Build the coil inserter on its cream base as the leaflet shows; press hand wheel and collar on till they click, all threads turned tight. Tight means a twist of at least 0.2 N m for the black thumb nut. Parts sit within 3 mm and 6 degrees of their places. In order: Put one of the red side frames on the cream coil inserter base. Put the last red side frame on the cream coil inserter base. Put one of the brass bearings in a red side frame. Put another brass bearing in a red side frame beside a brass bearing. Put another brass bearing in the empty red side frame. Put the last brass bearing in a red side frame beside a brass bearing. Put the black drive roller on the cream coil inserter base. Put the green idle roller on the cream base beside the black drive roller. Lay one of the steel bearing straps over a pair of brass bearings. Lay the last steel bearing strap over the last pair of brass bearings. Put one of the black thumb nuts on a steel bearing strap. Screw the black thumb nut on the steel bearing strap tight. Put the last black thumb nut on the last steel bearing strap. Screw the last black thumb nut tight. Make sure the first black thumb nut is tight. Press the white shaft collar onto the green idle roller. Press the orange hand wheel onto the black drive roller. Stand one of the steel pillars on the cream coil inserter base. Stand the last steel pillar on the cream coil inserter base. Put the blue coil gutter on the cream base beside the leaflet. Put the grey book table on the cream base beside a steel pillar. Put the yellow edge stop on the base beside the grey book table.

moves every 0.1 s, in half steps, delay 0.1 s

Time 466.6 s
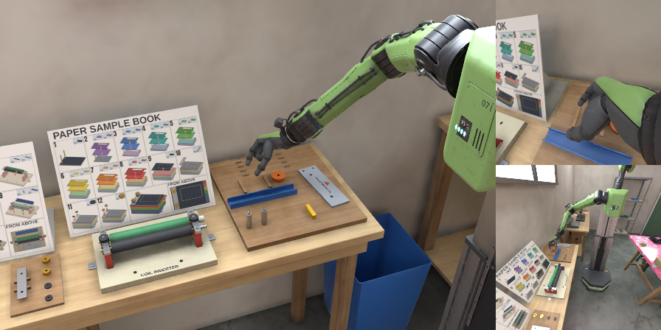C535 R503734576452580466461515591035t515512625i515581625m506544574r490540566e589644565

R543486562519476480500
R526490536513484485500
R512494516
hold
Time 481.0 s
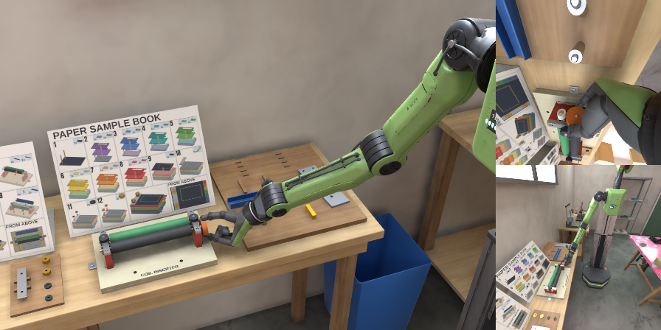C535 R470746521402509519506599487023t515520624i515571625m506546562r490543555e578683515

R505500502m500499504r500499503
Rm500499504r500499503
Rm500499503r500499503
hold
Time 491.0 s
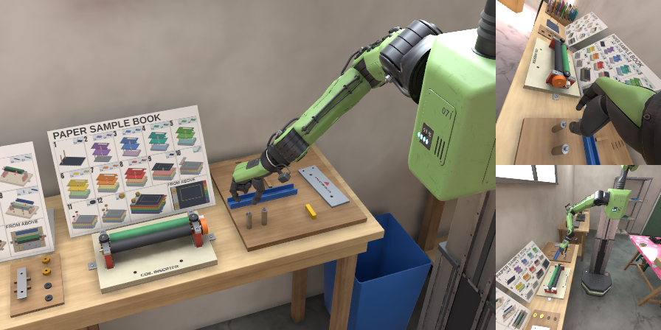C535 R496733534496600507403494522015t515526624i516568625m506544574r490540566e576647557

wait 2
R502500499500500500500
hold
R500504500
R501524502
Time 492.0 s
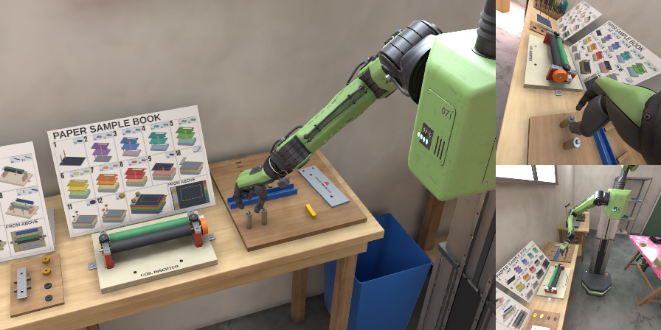C535 R498739534496600501405496530015t515526624i516568625m506544574r490540566e581654553

R499530498
R500516500
hold
hold
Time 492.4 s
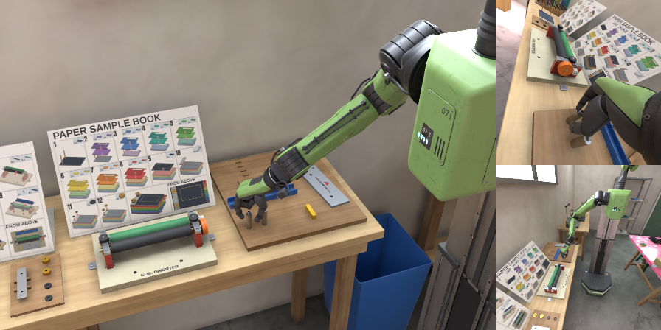C535 R498748533497600501405496530015t515526624i516568625m506544574r490540566e583661547

hold
Rt500504500i500496500
hold
Rt500504500i500496500
Rt500503500i500496500
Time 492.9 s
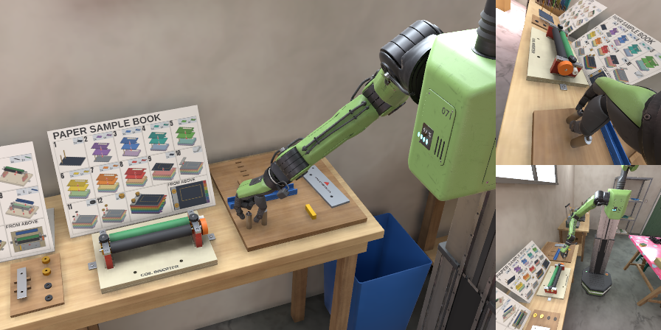C535 R498748533497600501405496530011t515528624i516566625m506543574r490540566e583661547

Rt500503500i500496500
Rt500503500i500495500
Rt500503500i500495500
Rt500504500i499500500
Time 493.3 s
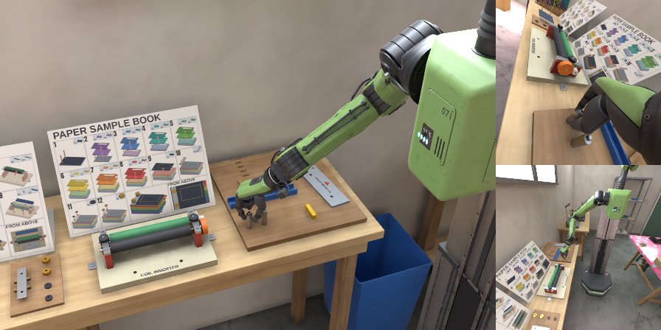C535 R498748533497600501405496530005t515532624i516562626m506543574r490540566e583661547

Rt500505499i501493498
R500500500t501516494i503482493m500500497r500500498
Rt503526489i506471487r500500497
Rt503528487i506471486m500500497r500500497
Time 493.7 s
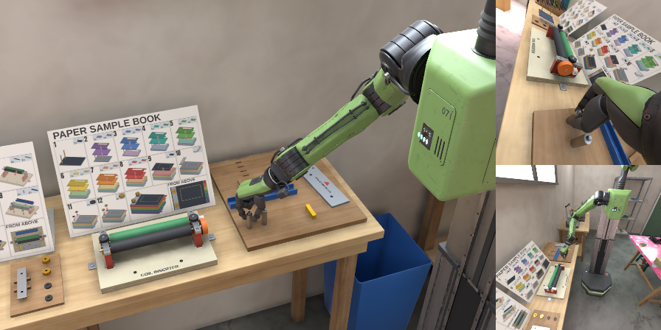C535 R498748533496600501405496530003t515533624i515560626m506544574r490540566e583661547

R499496498t503529487i506471485m500500497r500500497
R499490498i506471486m500500497r500500497
R500476504502502499500m500500497r500500497
R500464518503504501500m500500497r500501497
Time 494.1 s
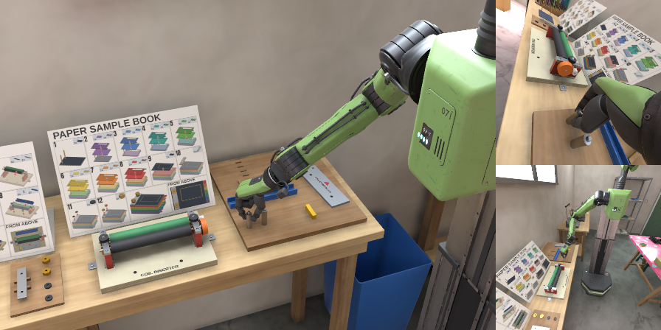C535 R498747533496600501405496530002t515534624i516559625m506544570r490540562e582661548

R499444525504504500500
R495424527504504500500m500500497r500501497
R497410508
R503410479501498497500m500500497r500501498
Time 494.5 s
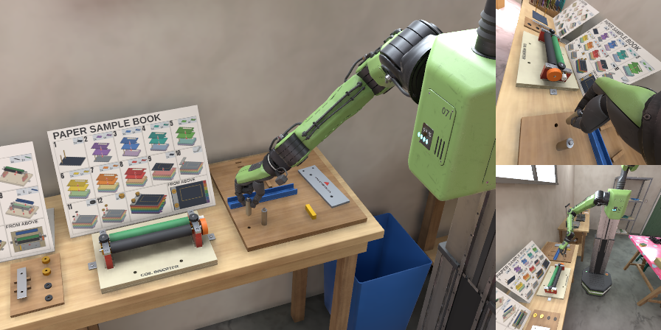C535 R497736538496600504406495532002t515535624i516559625m506544566r490541558e577647557

R510432446500492496500
R517464430499486498500
R516490428498484501500
R509504436497484504500
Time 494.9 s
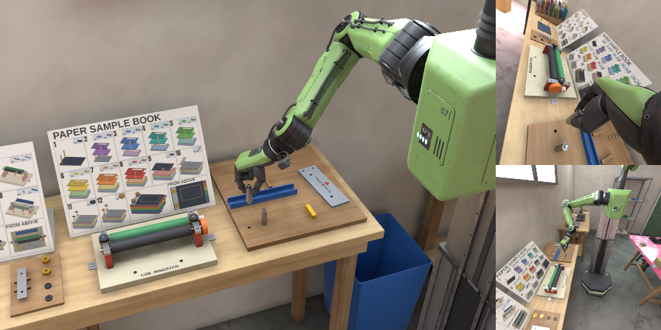C535 R499722529497600504404497528002t515535624i516559625m507544563r490542556e566631564

R500508445498484505500
R495506452497486504500
R493504463497492504500
hold
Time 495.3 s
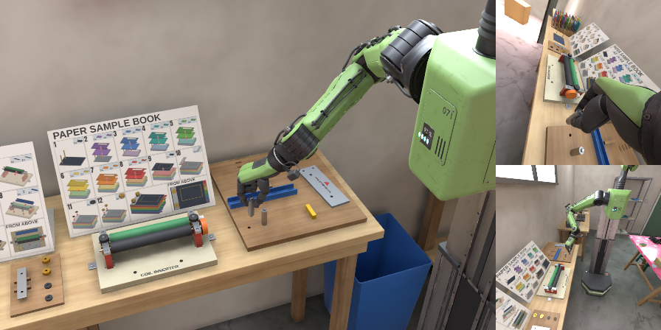C535 R499723518494600502402494517002t515535624i516559625m507544563r490542556e577646558

R500500496
hold
hold
hold
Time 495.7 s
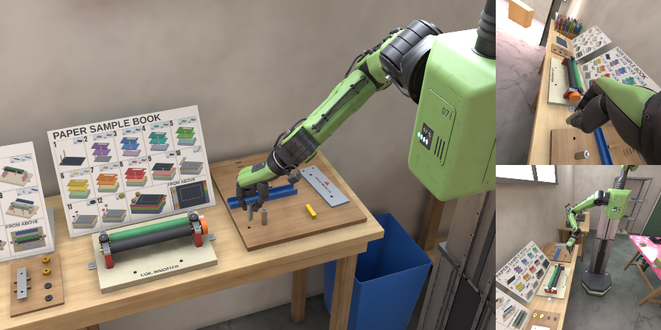C535 R499724515494600501402493516002t515535624i516559625m507544563r490542556e578649556

hold
B506500500
B516500500
B529500500
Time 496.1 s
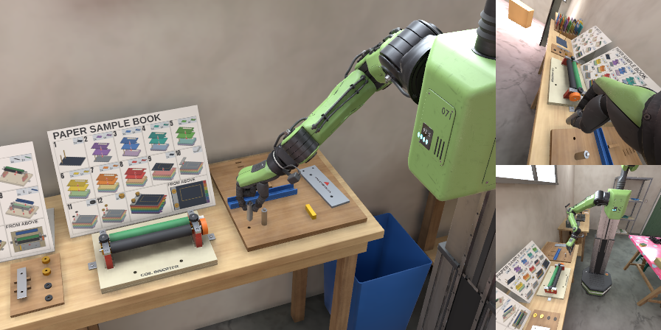C535 R499723515493600501402493516002t515535624i516559625m507544563r490542556e578648556

B540500500
B551500499
B559500499
B564500499
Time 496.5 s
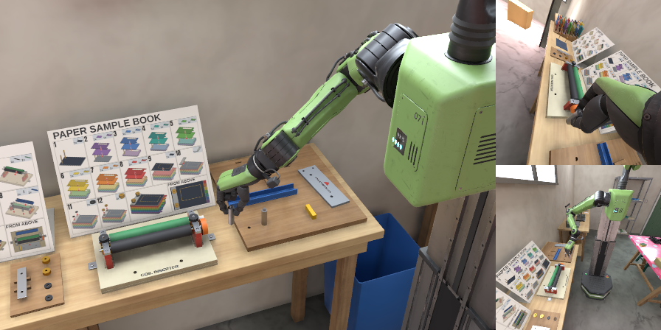C535 R484723510493600501402493516002t515535624i516559625m507544563r490542556e563648552

B567500499
B569500499
B569500499
B565500500
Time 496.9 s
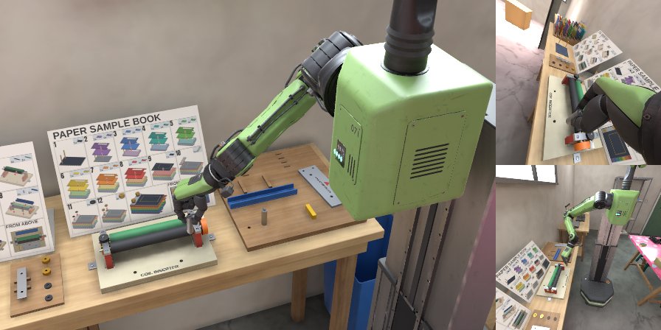C535 R458724502493600501402493516002t515535624i516559625m507544563r490542556e537648543

B559500500
B551500500
B542500499
B532500499
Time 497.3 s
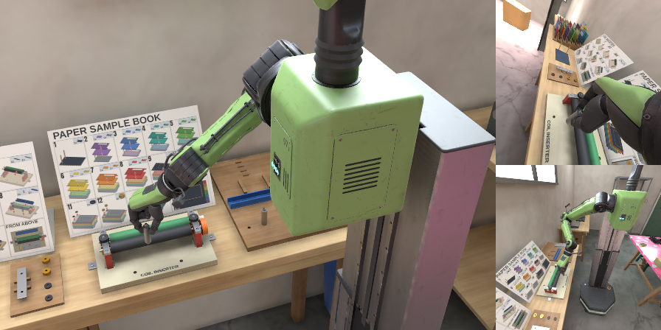C535 R436724495494600501402494516002t515535624i516559625m507544563r490542556e514648535

B520500500
hold
hold
hold
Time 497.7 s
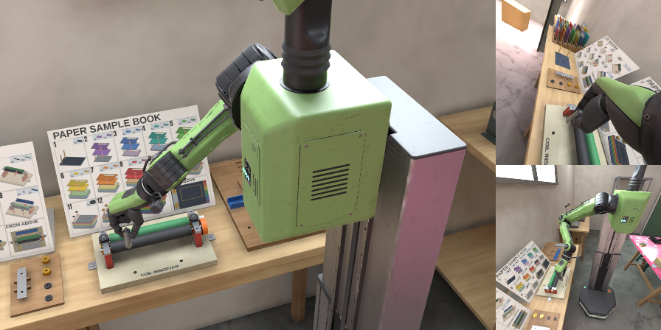C535 R425724491494600501402494517002t515535624i516559625m507544563r490542556e505648533

hold
hold
R496504497
R498522501502498499500
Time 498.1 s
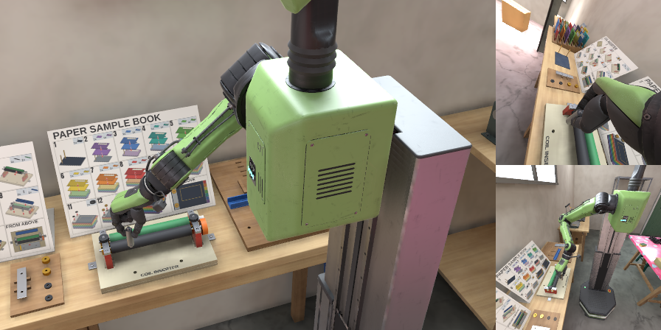C535 R426724492493600501402493517002t515535624i516559625m507544563r490542556e505648533

R501544502
R502560499501498497500
R500566496501496497500
R499562494
